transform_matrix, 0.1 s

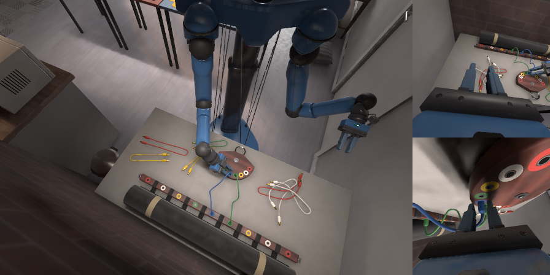R 495 -32 52, 25 66 -71, -94 35 -1, 27. L 410 445 306, 85 -31 -42, -34 -94 0, 27. Base. Camera 781 -116 1080, -43 -6 -90, -10 99 -1
right matrix: -0.239 -0.938 0.250 0.495 -0.666 0.346 0.661 -0.032 -0.706 -0.008 -0.708 0.052; gripper: 0.027
left matrix: 0.399 -0.339 0.852 0.410 -0.144 -0.941 -0.307 0.445 0.906 0.000 -0.424 0.306; gripper: 0.027
base: 0.000 0.000 0.000

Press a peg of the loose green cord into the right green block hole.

right matrix: -0.241 -0.938 0.249 0.492 -0.664 0.347 0.662 -0.041 -0.708 -0.006 -0.707 0.059
left matrix: 0.399 -0.339 0.852 0.410 -0.144 -0.941 -0.307 0.445 0.905 0.000 -0.425 0.306
